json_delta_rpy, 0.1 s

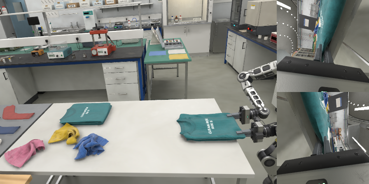R 442 -96 822, 99 1 -12, 12 0 99, 7. L 440 86 823, 99 1 -12, -12 0 -99, 8. Base. Camera 850 1068 1571, 13 -90 -42, -99 -10 -8

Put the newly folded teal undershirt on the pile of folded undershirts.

{"right": {"position": {"x": 1.9, "y": -0.2, "z": 14.5}, "rotation": {"roll": 0.2, "pitch": 2.2, "yaw": 0.0}, "grip": 0.05}, "left": {"position": {"x": 2.4, "y": -0.2, "z": 15.0}, "rotation": {"roll": 0.0, "pitch": 2.3, "yaw": 0.0}, "grip": 0.05}}
